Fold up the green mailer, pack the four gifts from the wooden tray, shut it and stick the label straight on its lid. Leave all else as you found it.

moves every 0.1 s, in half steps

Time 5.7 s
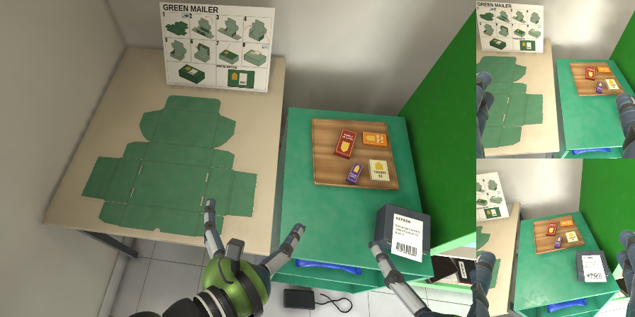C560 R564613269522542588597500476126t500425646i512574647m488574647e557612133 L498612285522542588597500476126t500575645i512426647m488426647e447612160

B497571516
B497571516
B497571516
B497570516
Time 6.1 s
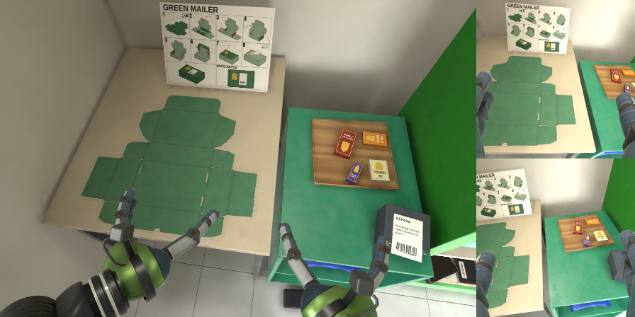C560 R533613276518542589598500480126t500425646i512574647m488574647e529612141 L467612290518542589598500480126t500575645i512426647m488426647e418612163

B497568515
B497564514
B498560513
B498554513
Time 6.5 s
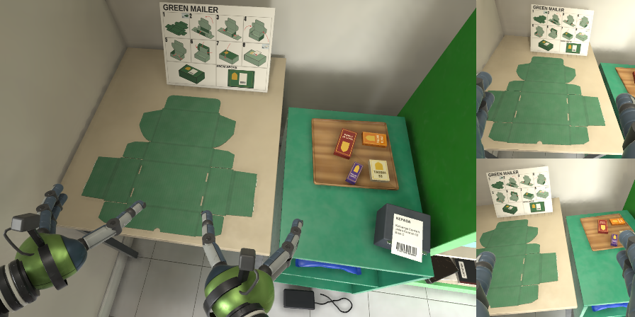C560 R498612283514542590599500484126t500425646i512574647m488574647e503612147 L431612294514542589599500484126t500575645i512426647m488426647e391612165

B498548511
B498542510
B499535508
B499527506
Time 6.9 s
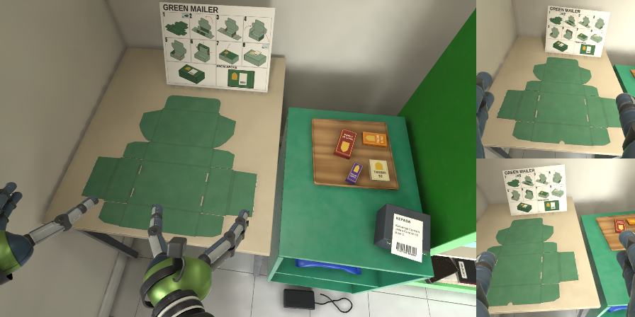C560 R478612286512542590599500487126t500425646i512574647m488574647e486612150 L411612295512542590599500487126t500575645i512426647m488426647e374612166

B500518504
B500510502
hold
hold
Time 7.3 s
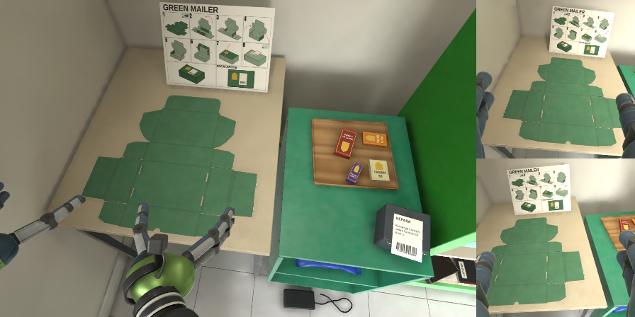C560 R474613287512542590599500487126t500425646i512574647m488574647e481612151 L407612295511542590599500488126t500575645i512426647m488426647e368612166

hold
hold
hold
hold
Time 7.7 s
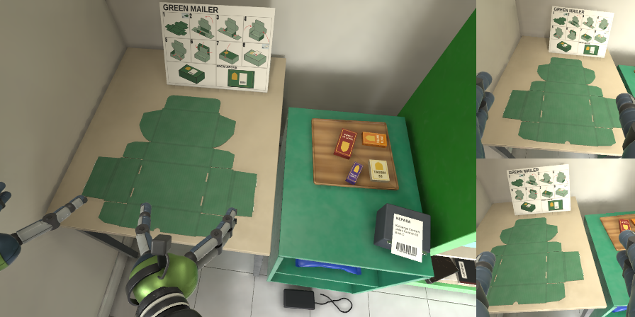C560 R475613287511542590599500487126t500425646i512574647m488574647e481612151 L408612295511542590599500488126t500575645i512426647m488426647e369612166

R498500498 L498502498
R500508498e500508500 L500508498e500508500
R502518498e500518500 L502516498e500518500
R502530498e500532500 L502528498e500532500
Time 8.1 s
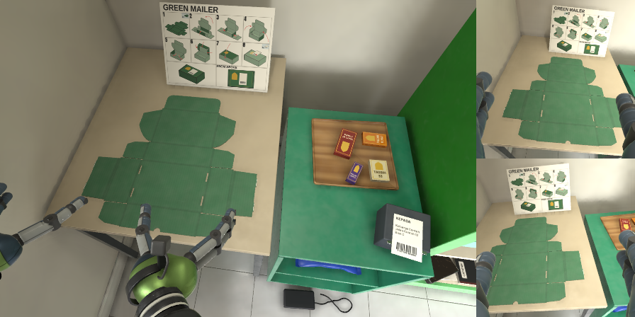C560 R475614287511542590599500487126t500425646i512574647m488574647e481613151 L408614295511542590599500488126t500575645i512426647m488426647e369613166

R502540498e500544500 L502540498e500544500
R500550498e500552500 L500550498e500552500
R500560498e500554498 L500560498e500556498
R500566498e499554496 L500566498e499554496
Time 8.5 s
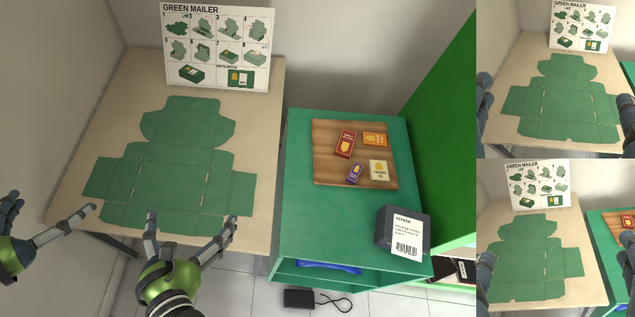C560 R475622287511542590599500487126t500425646i512574647m488574647e481621151 L408622295511542590599500488126t500575645i512426647m488426647e369621166

R500564498e500554498 L500564498e500554498
R500558498e500554500 L500558498e500554500
R500554498e500554500 L500554498e500554500
R500554498e500554500 L500552498e500554500
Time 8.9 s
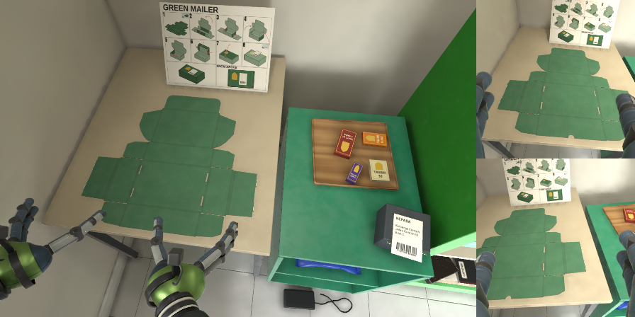C560 R475632287511542590599500487126t500425646i512574647m488574647e481630151 L408632295511542590599500488126t500575645i512426647m488426647e368630165

R500552498e500554500 L500552498e500554500
R500552498e500554500 L500552498e500554500
R500550498e500554500 L500552498e500554500
R500554498e500554500 L500554498e500554500
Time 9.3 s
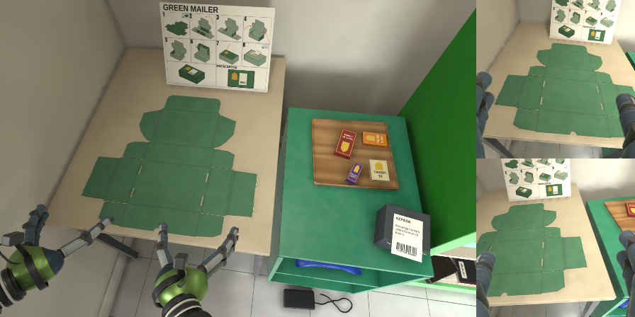C560 R475642287511542590599500487126t500425646i512574647m488574647e481639151 L408642295511542590599500488126t500575645i512426647m488426647e368639165

R500552498e500554500 L500552498e500554500
R500554498e500554500 L500554498e500554500
R500552498e500554500 L500552498e500554500
R500554498e500554500 L500552498e500554500
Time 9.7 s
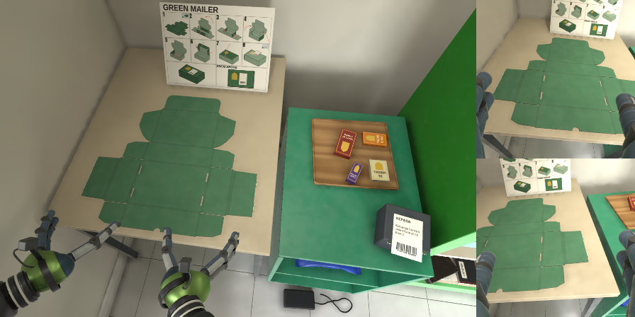C560 R475651287511542590599500487126t500425646i512574647m488574647e481648151 L408651295511542590599500488126t500575645i512426647m488426647e368648165

R500550498e500554500 L500550498e500554502
R500552498e500554500 L500550498e500554502
R500550498e500554502 L500552500e500554502
R500554498e500554500 L500554500e500554500
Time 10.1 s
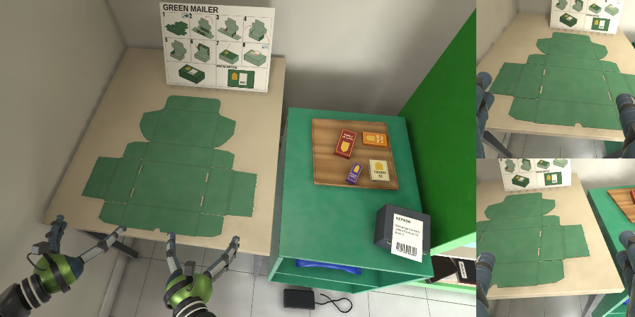C560 R475660287511542590599500487126t500425646i512574647m488574647e481657151 L408660295511542590599500488126t500575645i512426647m488426647e369657165

R500552498e500554500 L500552498e500554500
R500554498e500554500 L500554498e500554500
R500552498e500554502 L500552498e500554500
R500552498e500554502 L500552498e500554500
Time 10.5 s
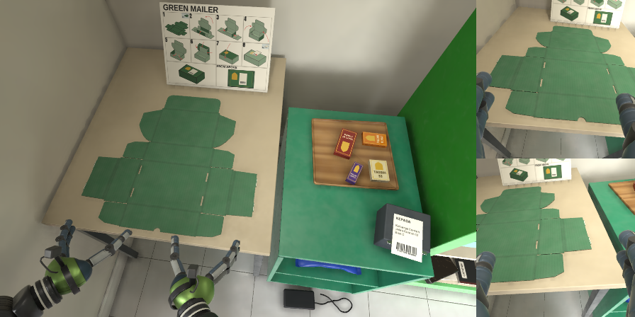C560 R475668287511542590599500487126t500425646i512574647m488574647e481666151 L408668295511542590599500488126t500575645i512426647m488426647e369666165

R500550500e500554502 L500550498e500554500
R500546500e500554502 L500546498e500554502
R500538500e501552504 L500538498e501552504
R500528498e500540502 L500526500e501540504
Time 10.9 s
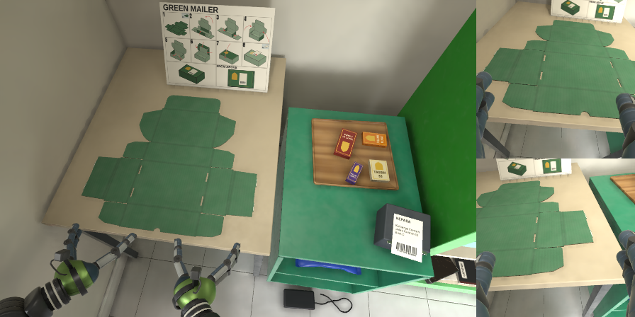C560 R475677287511542590599500487126t500425646i512574647m488574647e481674151 L408676295511542590599500488126t500575645i512426647m488426647e369675165

L500514500
hold
L502502498
hold
hold
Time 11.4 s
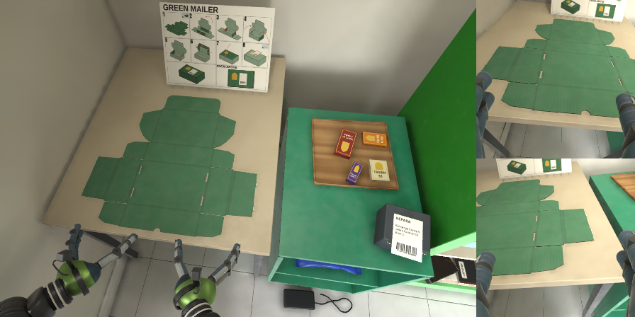C560 R475678287511542590599500487126t500425646i512574647m488574647e481677151 L408678295511542590599500488126t500575645i512426647m488426647e369677166

L500500498
hold
R500502510498500500500 L498502511498500500500
R501508536494500501500 L495506538494500499500
R502514573488502502500 L493514575488500500500
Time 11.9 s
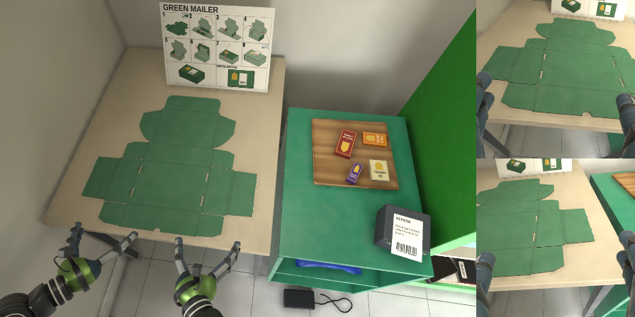C560 R475678288511543590599500488126t500425646i512574647m488574647e481678154 L408678297511543590599500488126t500575645i512426647m488426647e369678168

R502522612483502505500 L492522614482498500500
R503526638477502507500 L489528641476498501500
R504530652475502507500 L488530655474498501500
R504528654473504507500 L487528658474498501500
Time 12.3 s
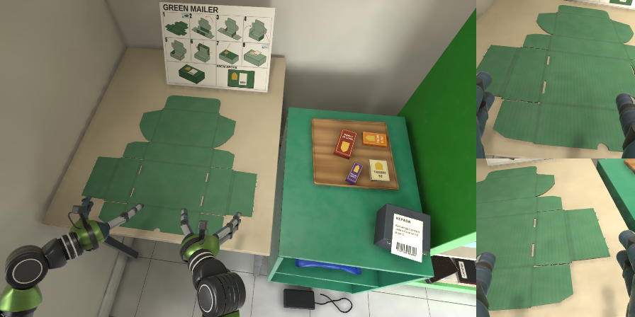C560 R475684312511555583599502486126t500425646i512574647m488574647e482680178 L406684321510555583599499489126t500575645i512426647m488426647e373680192

R504528652475504505500 L486528656474498501500
R502526651475504507500 L488526653474498501500
R504526650475502507500 L488526653474498501500
R504528652475502507500 L488526655473498499500
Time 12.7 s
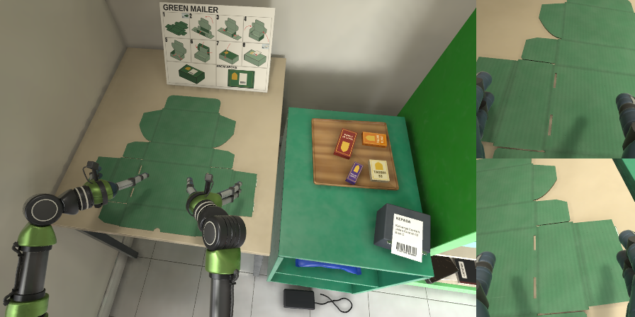C560 R476689338510567574599503484126t500425646i512574647m488574647e484674206 L404689347509567573599497490126t500575645i512426647m488426647e375674221

R504528652475502507500 L486528656473498499500
R502530644476504505500 L487528647476498501500
R503528626478502504500 L489530629480498500500
R503530606482502504500 L493530607484498501500
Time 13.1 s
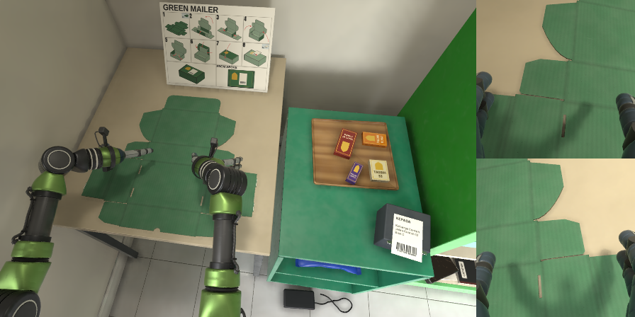C560 R476695362509577563598504482126t500425646i512574647m488574647e485658233 L401695372509577563600496491126t500575645i512426647m488426647e375657248

R502534579487502505500 L494534583486498501500
R502544549 L496544550
R500548520 L498546523
R501536504 L498536502
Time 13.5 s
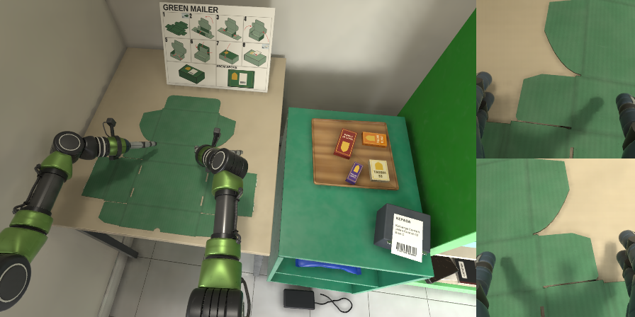C560 R476702371508580559598504481126t500425646i512574647m488574647e485644248 L401702381508580559600496492126t500575645i512426647m488426647e375641263

R502516498500500500500 L500514498
L501502496500500500500
L501498496
hold
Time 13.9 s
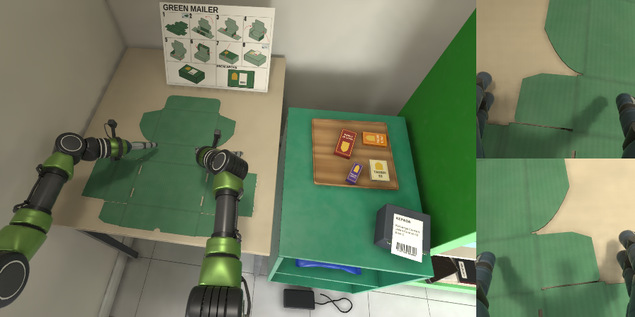C560 R476703371508580560598504481126t500425646i512574647m488574647e485643249 L401703381508580559600496492126t500575645i512426647m488426647e376639264

hold
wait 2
R501496494 L501494494
hold
hold
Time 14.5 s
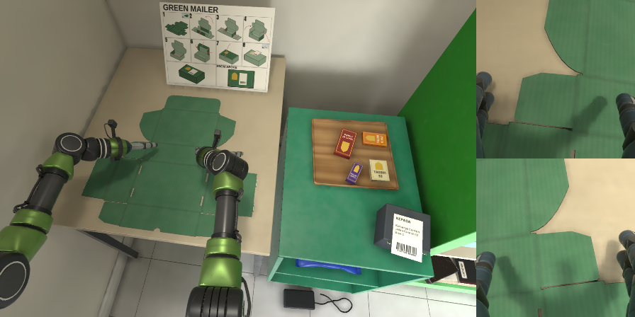C560 R476703370508580560598504481126t500425646i512574647m488574647e485643248 L401703381508580559600496492126t500575645i512426647m488426647e376640264

hold
hold
R499506496 L501506496
R499516496 L503516495
R497528495 L507528493
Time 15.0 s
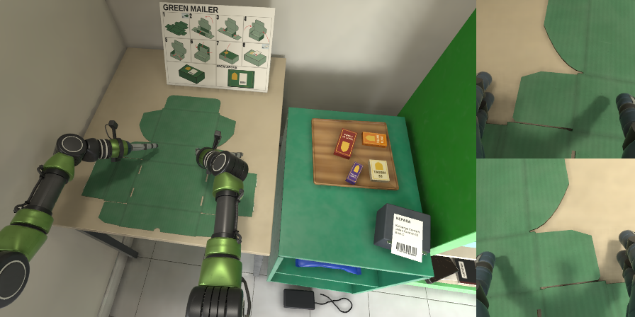C560 R476704370508580559598504481126t500425646i512574647m488574647e485643248 L401704381508580559600496492126t500575645i512426647m488426647e376639265

R492532491 L510532490
R485524485 L515524481
R477512478 L519512472
R475502476 L518502468
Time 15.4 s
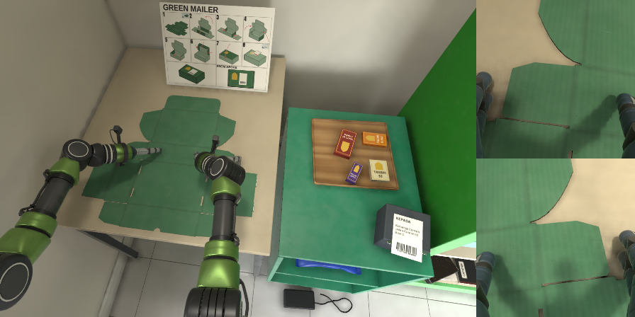C560 R474709369509580560598504481126t500425646i512574647m488575646e484644248 L403709379508580559600496492126t500575645i512426647m488425646e377640264

R477500476 L516500468
R487500476 L513500473m500502501
R499500474m500498501 L511500471
R508500460 L512500459
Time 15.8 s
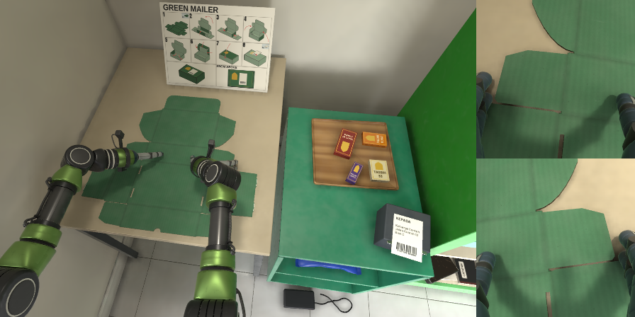C560 R472709365509580560598504481126t500425646i512574647m488575646e483649243 L405709374508580560600496492126t500575645i512426647m488424646e378648258

R516500446m500497501 L517500444m500503501
R522500426 L522498426
R524500416 L524498416m500504501
R526500407 L527498409500502498500
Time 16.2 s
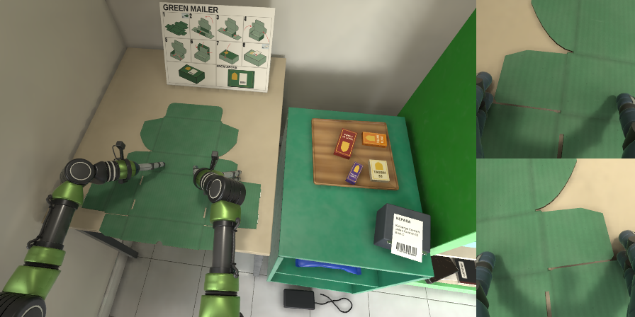C560 R475709354509580560598504481126t500425646i512574647m488574646e484660232 L409709363508580560600496492126t500575645i512426647m488425646e378659247

R528500405m500498501 L528500405m500504501
R528500405 L528500405
R528502407 L528500407m500503501
R524502414 L526500415
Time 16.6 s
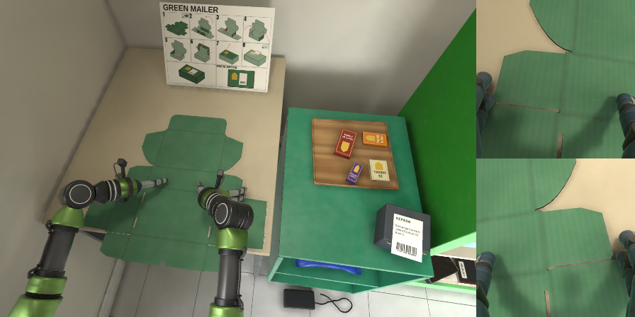C560 R480709338508580560598504481126t500425646i512574647m488574647e485669217 L413709348509580560600496491126t500575645i512426647m488426646e379668232

R522502424 L522500426m500502502
R517502444 L517500444
R512502459 L512500459
Rm500499500 L507502476
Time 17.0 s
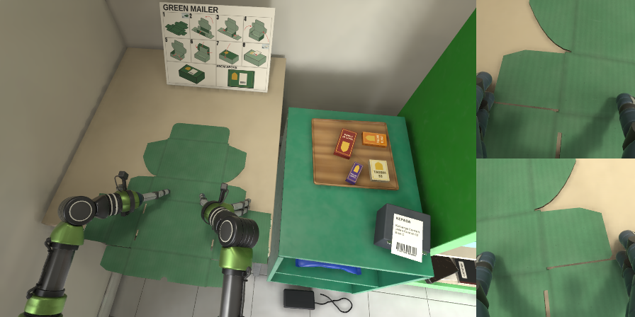C560 R482709329509580560598504481126t500425646i512574647m488573647e486674208 L416708339508580560600496491126t500575645i512426647m488426647e379673223

R504502487
hold
Rm500500501 Lm500503501
Rm500500501
Rm500501500 Lm500503500
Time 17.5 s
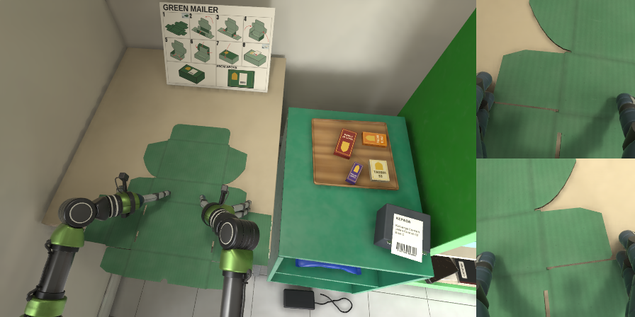C560 R482709329509580560598504481126t500425646i512574647m488573647e486674206 L416708338508580559600496491126t500575645i512426647m488426647e379673222

R502492498 L500492498
R502478498 L500478498
R507458503505496497500 L507466476500500500500
R514444507513486485500 L522464438502502502500m500500501
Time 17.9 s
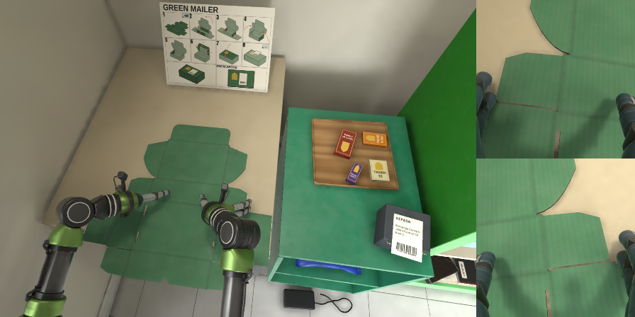C560 R483706329508580560598504481126t500425646i512574647m488574647e486674206 L416706338509580559600496491126t500575645i512426647m488428647e379673221

R525444513525472473500 L538476396505506503500m500498500
R534454518535458460500 L549486370505508505500
R541468522542450453500 L555496358505508505500
R544478526545446448500 L557500356505508507500
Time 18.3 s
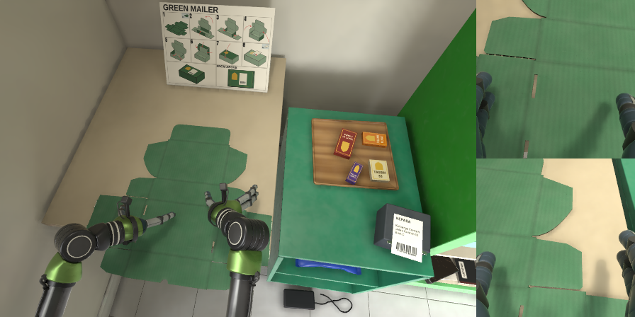C560 R489697332509564577598483504126t500425646i512574647m488574647e487674206 L425703316509579561599499487126t500575645i512426647m488426647e378678206

R546482525547446448500 L556502354505508505500
R546480527547446448500 L556502354505508505500
R546480525547444448500 L553504357503508505500
R546480527547444448500 L552512363503508505500
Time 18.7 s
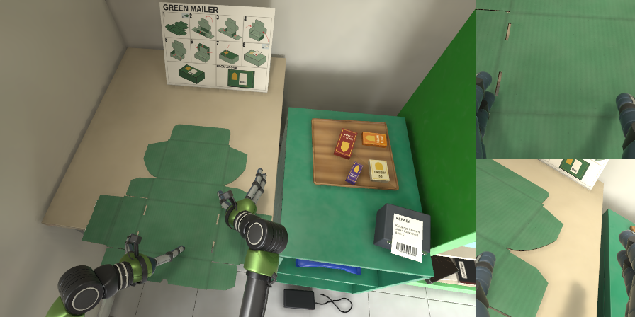C560 R496694338497540592584451524126t500425646i512574647m488574647e490673207 L434704292508577563598503483126t500575645i512426647m488426647e373680188

R546480527547446448500 L541520388503506505500
R547482529545446448500 L526530427
R547480529544446446500 L511536463
R549480529544446446500 L503542485
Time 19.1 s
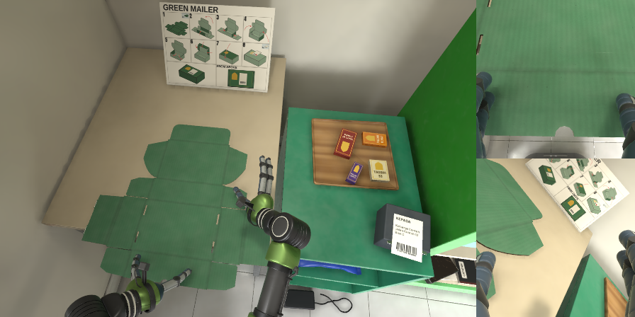C560 R504691343476519595556422529126t500425646i512574647m488574647e496670213 L439709280508577564598506481126t500575645i512426647m488426647e367679179

R549480529546446446500 L501540494
R547480529547446448500 L499536496
R536484527545450452500 L499528496
R521492524544456456500
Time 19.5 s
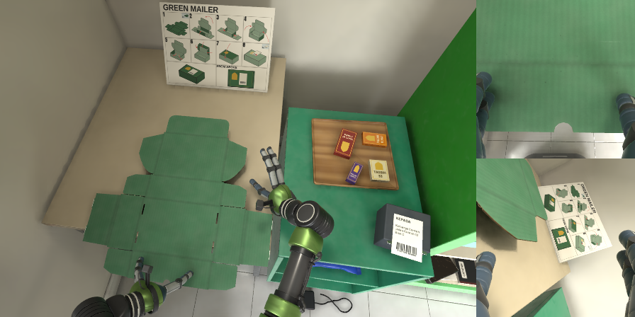C560 R510688347454506589527406520126t500425646i512574647m488574647e505663223 L439714280508577564598505481126t500575645i512426647m488426647e366679178

R500502520542466465500 L498506498
R481512518540474474500
R470518514535482481500
R467520511530486486500
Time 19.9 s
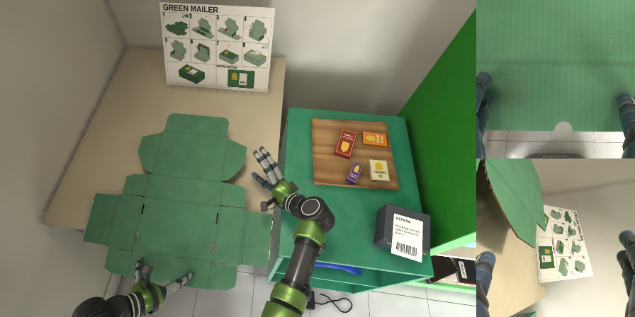C560 R508689351438494578507400498126t500425646i512574647m488574647e508657229 L439715280508577564598505481126t500575645i512426647m488426647e366679178

R467516507523490491500 Lm500500499
R465508507515494495500
R456504507512496498500
R446500507510498500500
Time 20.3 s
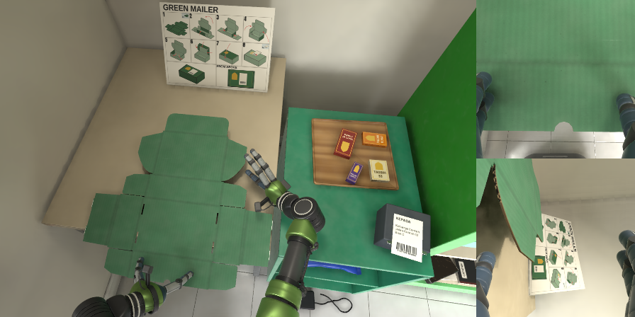C560 R503691352435489575504401489126t500425646i512574647m488574647e507656232 L439715280508577564598505481126t500575645i512426647m488426646e366679178

R438500508508498500500
R434498509508498500500 Lm500500501
R438498508508498500500
R446498507508498500500
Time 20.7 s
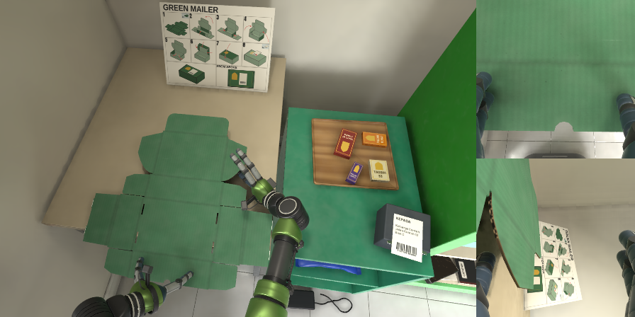C560 R491691354434484574505402483126t500425646i512574647m488574647e503657232 L439715280508577564598505481126t500575645i512426647m488426647e366679178

R460498504
hold
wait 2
R498498498 Lt500499501
hold
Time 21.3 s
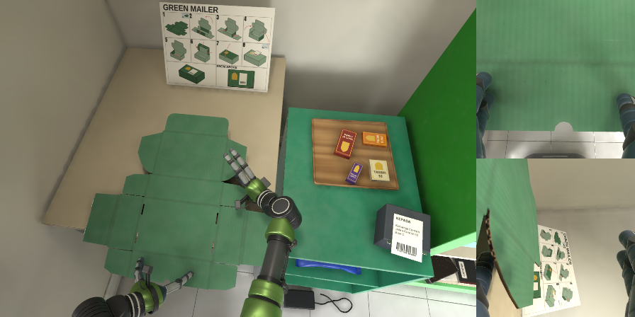C560 R488691354434483573505402482126t500425646i512574647m488574647e501658232 L439715280508577564598505481126t500575645i512426647m488426647e366679178

hold
Lt500499500
R498498500
hold
Lm500501500
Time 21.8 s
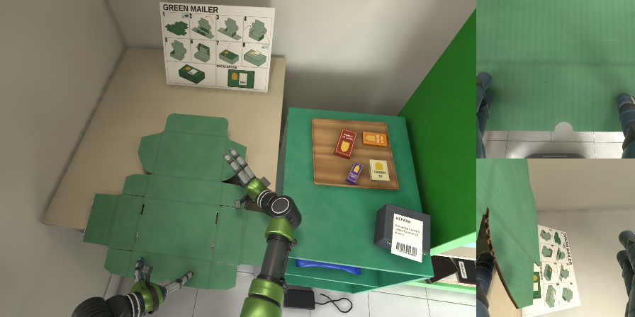C560 R488691355434483573505402482126t500425646i512574647m488574647e501657232 L439715280508577564598505481126t500575645i512426647m488426647e366679178

R498498498
hold
Lm500501500
hold
L500498500t500495500i500504500m500505500
L498488502504500499500t500488500i500512500m500513500
L495478507508500498500t500488500i500512500
L491466518514500497500t500489500i500511500m500512500
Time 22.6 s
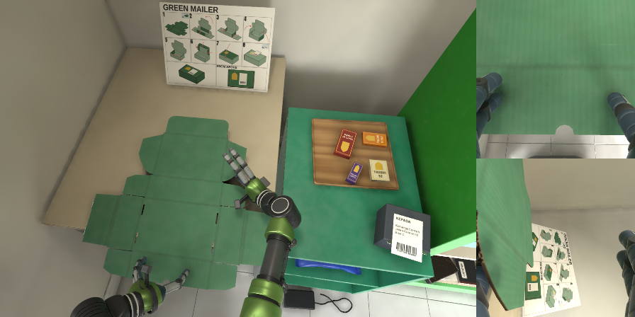C560 R487691355434483573505402482126t500425646i512574647m488574647e501657232 L439713280509575565598505481110t500564646i512438647m488437646e366679178

L488462533522502498500t500494501i500504501m500506501
L486466560532502496500t500480502i500515502m500516502
L480478584540502496500t500467499i500525501m500525501
L478488602544500495500t500499500i500500499m500502500
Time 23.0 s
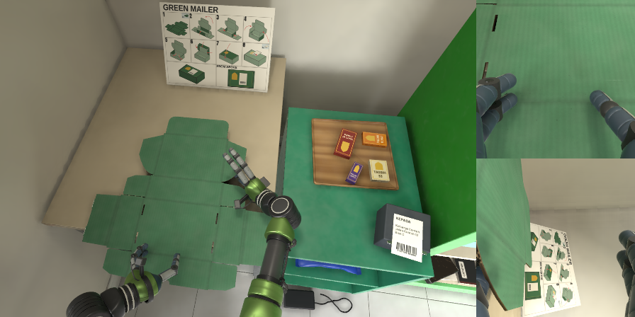C560 R487691355434483573505402482126t500425645i512574647m488574647e501658232 L436708291511562577598507481067t500540647i512455649m488456648e367679178

L476496603546500497500t500513498m500491499
L481510579536500497500
L487524549524500499500
L494532522m500497499
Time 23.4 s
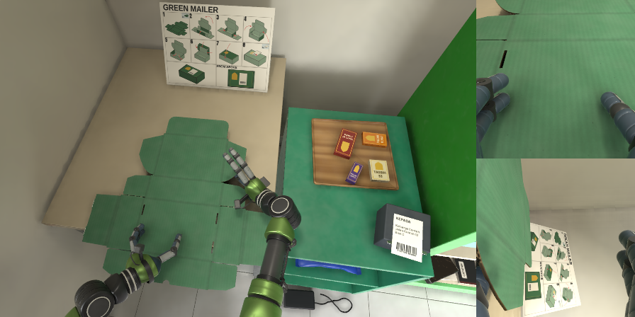C560 R487691355434483573505402482126t500425645i512574647m488574647e500658232 L433709304512546588598509482099t500559646i512443647m488443647e370680181

L497530507
hold
L498526500
hold
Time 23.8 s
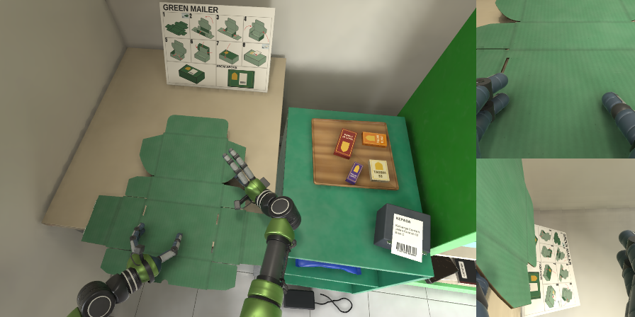C560 R487691354434483573505402481126t500424645i512574647m488574647e501657232 L433710305513544589598508482100t500559645i512442647m488442646e370680182

Rt500502501
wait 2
R498492490510490500500t500505502i500498501m500498501
R494486479520480498500t500512504i500492502m500492502
R491474465530466498500t500522507i500484505m500484505
